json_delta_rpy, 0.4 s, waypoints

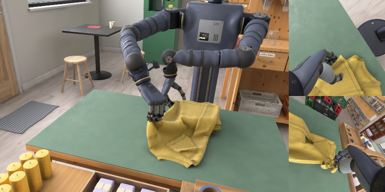R 680 -123 126, 0 -1 -100, 44 90 -1, 0, tips 17 50 120, 22 59 127, 4 54 125, -13 49 122, -27 50 109. L 418 -78 82, -8 69 -72, -9 71 70, 42, tips 15 -20 124, 21 -77 125, 4 -79 125, -12 -76 122, -28 -78 109. Base. Camera 1445 77 583, -86 -28 -43, -32 95 3

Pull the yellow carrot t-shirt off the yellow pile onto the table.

{"right": {"thumb": {"thumb_x": 2.5, "thumb_y": 22.1, "thumb_z": -13.2}, "index": {"index_x": -2.5, "index_y": -23.9, "index_z": -10.7}, "middle": {"middle_x": 0.7, "middle_y": -9.9, "middle_z": -5.4}, "ring": {"ring_x": 0.0, "ring_y": 0.8, "ring_z": -0.1}, "little": {"little_x": 0.1, "little_y": 0.0, "little_z": 0.0}}, "left": {"position": {"x": 0.4, "y": -2.8, "z": -4.7}, "grip": 0.32, "thumb": {"thumb_x": -0.4, "thumb_y": -7.7, "thumb_z": -0.3}, "index": {"index_x": 0.0, "index_y": 7.2, "index_z": -0.6}, "middle": {"middle_x": 0.0, "middle_y": 4.4, "middle_z": -0.6}, "ring": {"ring_x": 0.0, "ring_y": 6.6, "ring_z": 0.0}, "little": {"little_x": 0.0, "little_y": 6.5, "little_z": 0.0}}}
